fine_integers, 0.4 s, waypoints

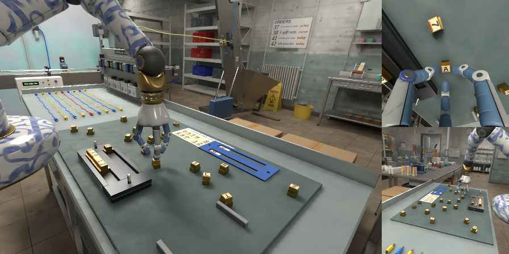R 450 -177 62, 2 -1 -100, 62 -78 2, 30, tips 0 -23 146, 20 12 147, -20 12 146. Base. Camera 178 -646 346, 61 71 -35, 77 -64 4
45012,-17653,6233,29487,10256,256,2993,0,-2311,14628,1974,1164,14662,-1976,1151,14643,0,0,0

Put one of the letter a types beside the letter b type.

45192,-17720,6243,22944,21896,-421,3002,0,-2339,14630,1908,1185,14659,-1977,1132,14635,-10,0,1
